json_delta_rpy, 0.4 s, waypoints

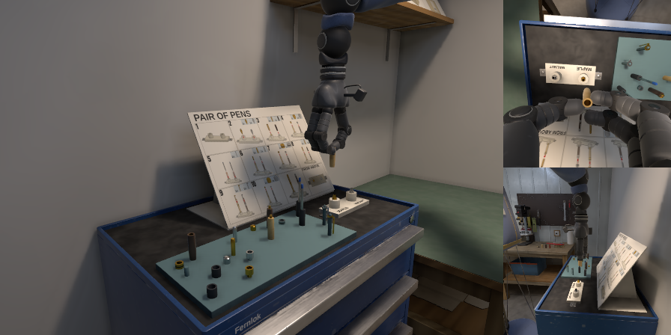R 654 -336 159, 0 0 -100, 16 99 0, 3, tips 0 -15 159, 15 14 161, -15 7 158. Base. Camera 304 400 312, 62 -75 -23, -77 -63 -2

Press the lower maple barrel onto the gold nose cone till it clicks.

{"arm": {"position": {"x": 0.2, "y": -7.1, "z": -49.9}, "rotation": {"roll": -0.5, "pitch": 0.0, "yaw": 0.0}, "grip": 0.00, "thumb": {"thumb_x": 0.0, "thumb_y": 3.1, "thumb_z": -2.1}, "index": {"index_x": 0.0, "index_y": -5.7, "index_z": -2.4}, "middle": {"middle_x": 0.0, "middle_y": -0.1, "middle_z": 0.1}}, "base": {"forward": 0.0, "left": 0.0, "turn_left": -0.1}}
